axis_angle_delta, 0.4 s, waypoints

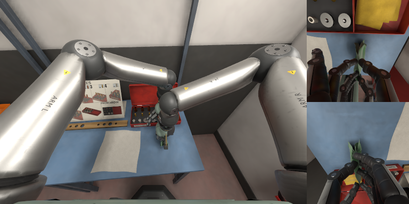R 414 -57 120, 17 0 -99, -3 100 0, 0, tips 0 -9 146, 23 -1 145, 0 8 149, -23 0 146. L 498 -55 133, -16 0 -99, 2 -100 -1, 0, tips 0 10 144, 23 -91 139, 0 -8 146, -23 -88 139. Base. Head 0 45. Camera 137 -1 668, 70 0 -71, 0 -100 0

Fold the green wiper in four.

right position: -0.1 -0.1 2.1; rotation: -0.77 0.35 -0.53 0.1; thumb: 0.0 1.2 -0.6; index: 0.0 0.0 0.0; middle: 0.0 -1.1 -0.4; ring: 0.0 -0.3 -0.2
left position: 0.0 0.0 2.0; gripper: 0.0; thumb: 0.0 -0.3 -0.1; index: 0.0 -0.3 -0.2; middle: 0.0 0.4 -0.1; ring: 0.0 -0.1 0.0
base: 0.0 0.0 0.0
